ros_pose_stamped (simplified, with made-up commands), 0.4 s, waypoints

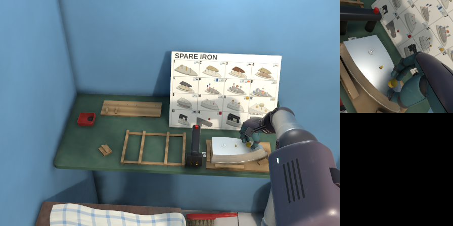R 389 -275 922, -1 0 -100, 97 -24 -1, 26, tips 14 26 124, 23 67 125, 6 67 125, -10 40 66, -22 39 60. Base. Camera -202 623 2014, 56 -48 -67, -66 -75 0
pose: {position: {x: 0.3894, y: -0.2747, z: 0.9218}, orientation: {x: -0.789, y: -0.615, z: 0.003, w: 0.003}}
gripper: {position: 0.0263}
thumb: {thumb_x: 0.0144, thumb_y: 0.0261, thumb_z: 0.1238}
index: {index_x: 0.0234, index_y: 0.0673, index_z: 0.1249}
middle: {middle_x: 0.0058, middle_y: 0.0675, middle_z: 0.1252}
ring: {ring_x: -0.0100, ring_y: 0.0403, ring_z: 0.0656}
little: {little_x: -0.0215, little_y: 0.0387, little_z: 0.0596}
base: {forward: 0.0000, left: 0.0000, turn_left: 0.000}

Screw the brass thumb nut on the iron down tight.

pose: {position: {x: 0.3914, y: -0.2758, z: 0.9218}, orientation: {x: -0.419, y: -0.908, z: 0.001, w: -0.001}}
gripper: {position: 0.0265}
thumb: {thumb_x: 0.0145, thumb_y: 0.0253, thumb_z: 0.1239}
index: {index_x: 0.0233, index_y: 0.0673, index_z: 0.1249}
ring: {ring_x: -0.0101, ring_y: 0.0400, ring_z: 0.0659}
little: {little_x: -0.0213, little_y: 0.0387, little_z: 0.0598}
